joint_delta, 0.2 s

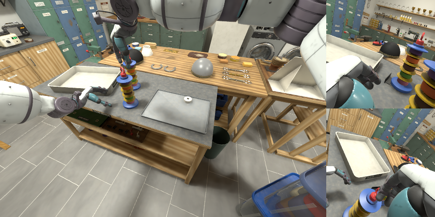R joints 132 19 -96 92 79 -64 49, 768 152 361, 0 -1 -100, 87 50 0, 56, tips 21 20 153, 34 96 155, 9 96 155. L joints -41 124 26 102 138 24 27, 812 327 116, 40 -67 -63, -90 -41 -13, 110, tips 21 7 153, 30 -123 155, 6 -124 154. Torso joints 462. Base. Head -2 45. Camera 207 -3 604, 71 -3 -70, -4 -100 0

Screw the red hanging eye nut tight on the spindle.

R501501501503500498502501t500500500 L500500500500500500500501t500501500i500500500m500500500 B500500500
